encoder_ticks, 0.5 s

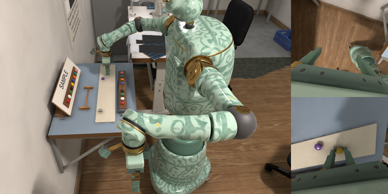R joints 68 57 -71 105 107 -107 82, 461 -300 876, -1 0 -100, -3 -100 0, 29. L joints 31 101 -20 100 137 -111 43, 365 546 1057, 0 0 -100, 0 -100 0, 110. Torso joints 315. Base. Camera 400 966 1712, -11 -76 -64, -99 12 3
2819,2693,1240,3241,3268,834,2977,29,2396,3201,1824,3191,3609,780,2535,110,315,0,0,2048

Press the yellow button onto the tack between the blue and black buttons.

2813,2691,1239,3238,3260,841,2973,0,2396,3201,1824,3190,3609,780,2535,110,315,0,0,2048
